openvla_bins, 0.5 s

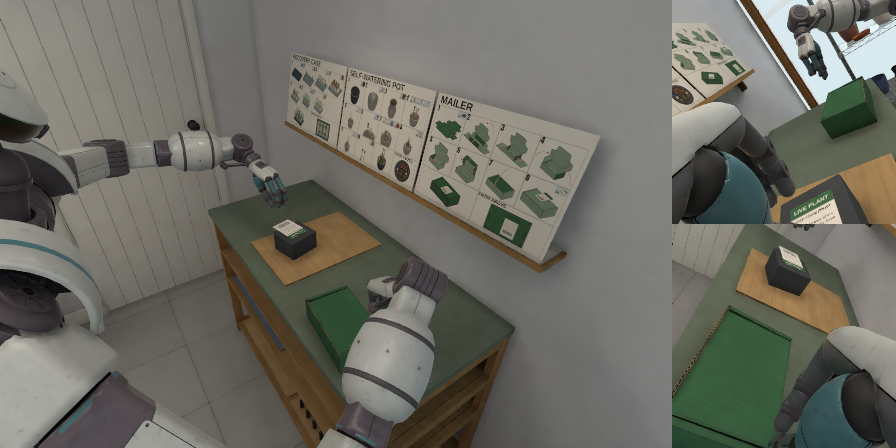R 113 246 937, 1 84 54, -30 -52 80, 0, tips 22 46 153, 25 70 155, 9 55 93. L -226 -80 1378, 31 91 29, -69 1 72, 26, tips 22 -34 153, 30 -81 155, 6 -81 154. Base. Camera 866, -1 -84 -55

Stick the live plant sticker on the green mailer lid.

128 128 128 128 128 128 0 128 128 128 128 128 128 128 128 128 112 139 165 91 157 99 55 128 128 128 128 128 128 128 128 128 128 128 128
